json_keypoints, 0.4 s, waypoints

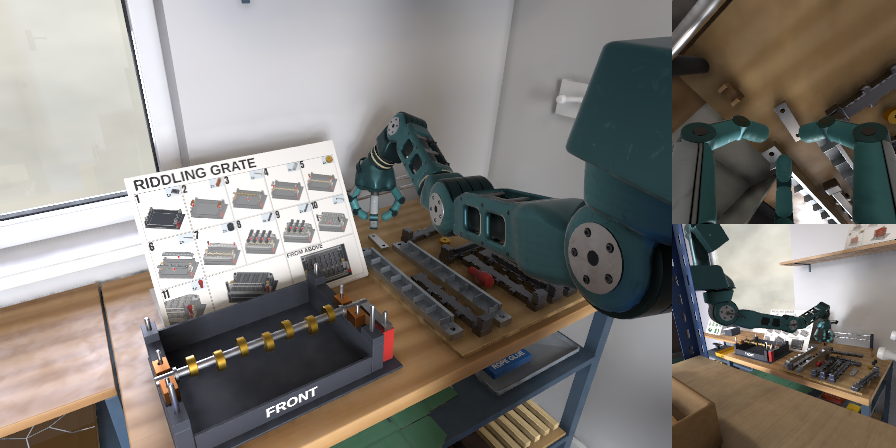R 716 68 64, 0 0 -100, -73 -68 0, 38, tips 0 -27 137, 23 14 137, -24 14 137. Base. Camera -205 324 562, 87 -15 -46, -18 -98 -1
{"arm": {"points": [716.5, 68.3, 184.4, 737.7, 88.0, 64.4, 695.2, 48.8, 64.4], "thumb": [0.0, -27.4, 136.6], "index": [23.4, 13.5, 136.5], "middle": [-23.5, 13.6, 136.5]}, "base": [0.0, 0.0, 0.000]}

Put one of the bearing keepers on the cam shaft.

{"arm": {"points": [715.4, 67.2, 124.9, 736.3, 87.1, 4.9, 693.9, 47.3, 4.9], "thumb": [0.0, -27.3, 136.6], "index": [23.4, 14.1, 136.7], "middle": [-23.6, 14.2, 136.6]}}
